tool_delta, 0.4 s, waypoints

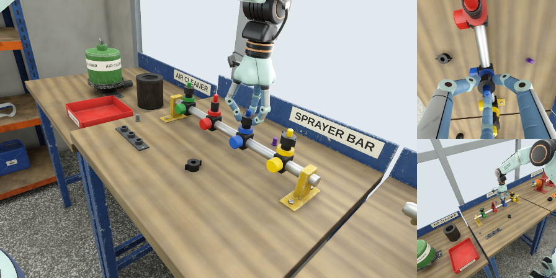R 118 268 589, 0 100 0, 100 0 4, 25, tips 0 -20 146, 17 10 146, -17 13 146. Base. Camera 395, 4 50 87, 100 -8 0

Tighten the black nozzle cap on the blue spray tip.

R500499500500500560485t500519490i473488483m521481485 B500500500
